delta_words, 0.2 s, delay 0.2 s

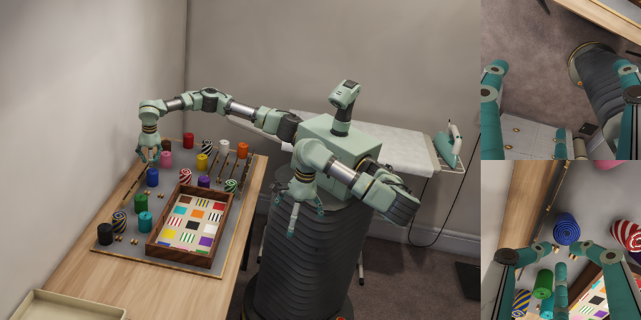R -274 1074 1590, 1 100 0, 96 -1 -27, 28, tips 0 -22 146, 19 11 146, -19 11 146. L 264 888 1076, 0 100 0, -67 0 75, 142, tips 0 82 147, 71 -41 147, -71 -41 147. Base. Camera 2014, 6 54 84, 99 -10 0

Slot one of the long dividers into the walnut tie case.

R left 36 down 28 away 22 ccw 3 open 1t500500501i501501500m499501500 L right 0 B500500500
